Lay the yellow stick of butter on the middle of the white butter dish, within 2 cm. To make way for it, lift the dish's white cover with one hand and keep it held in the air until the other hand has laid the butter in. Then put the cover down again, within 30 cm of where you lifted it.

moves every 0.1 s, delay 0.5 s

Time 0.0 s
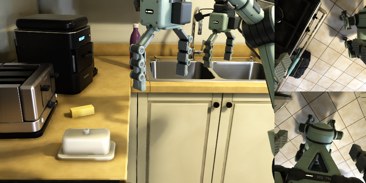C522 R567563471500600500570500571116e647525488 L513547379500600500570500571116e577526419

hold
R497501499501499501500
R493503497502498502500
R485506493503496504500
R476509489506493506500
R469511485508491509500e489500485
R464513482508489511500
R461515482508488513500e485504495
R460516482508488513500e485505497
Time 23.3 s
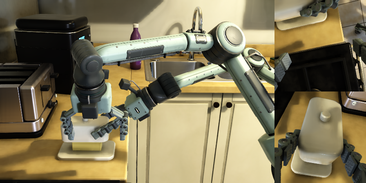C522 R473605436416554500500500600074e596566482 L476593404500594535600500500116e553536419

hold
hold
R500501500500500500531
hold
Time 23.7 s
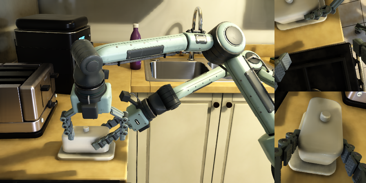C522 R473613437416554500500500600074e595568483 L476594404500594535600500500116e553536419

hold
hold
R500500500
hold
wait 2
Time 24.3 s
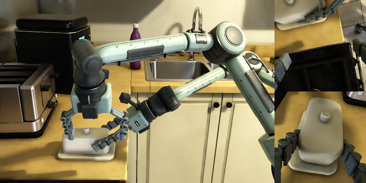C522 R473614437416554499500501600074e595569483 L476593404500594535600500500116e553536419

R501499500
R504497500e503493500
R509494500
R518489501
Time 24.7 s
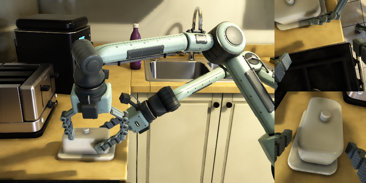C522 R473614437416554499500501600106e595569483 L476593404500594535600500500116e553536419

R525484501500500500511
R531479501
R534476502
R532472508
R527470516
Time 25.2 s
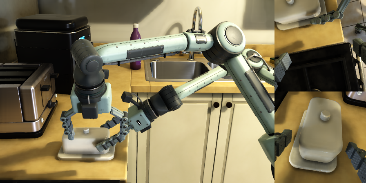C522 R476612437416554500500500600106e598564485 L476594404500594535600500500116e553536419

R520466524
R514464530
R510465533
R509468531
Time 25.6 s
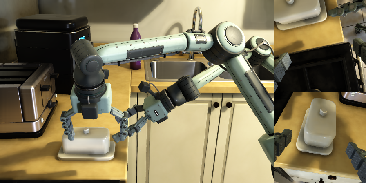C522 R488604437416554500500500600106e605556490 L476594404500594535600500500116e553536419

R507475524
R504483516
R501492508
R500498503
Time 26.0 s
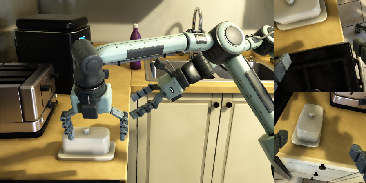C522 R498589447416554500500500600116e616549500 L476593404500594535600500500116e553536419

hold
hold
hold
hold
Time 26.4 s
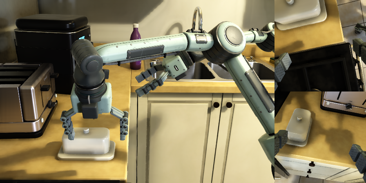C522 R501577458416554499500501600116e623548507 L476593404500594535600500500116e553536419

hold
hold
hold
hold
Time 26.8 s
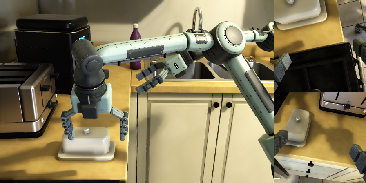C522 R501577458416554499500501600116e623548507 L476593404500594535600500500116e553536419

hold
hold
hold
hold
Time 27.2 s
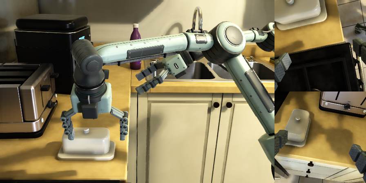C522 R501577458416554500500500600116e623548507 L476593404500594535600500500116e553536419

done
